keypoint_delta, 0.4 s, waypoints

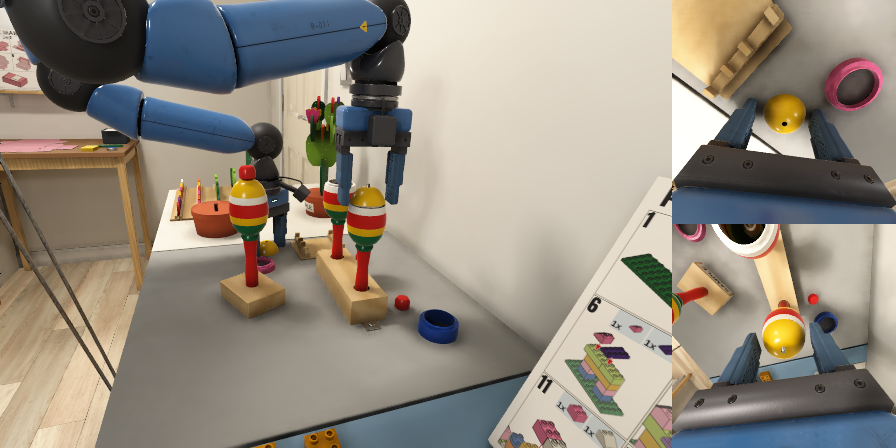R 52 144 526, 0 100 0, 97 0 23, 63. L -138 327 746, 0 100 0, -58 0 -82, 68. Base. Camera 339, 1 34 94, 100 -4 0

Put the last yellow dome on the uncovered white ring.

R500500500500500499500500501 L500500500517500524483500476
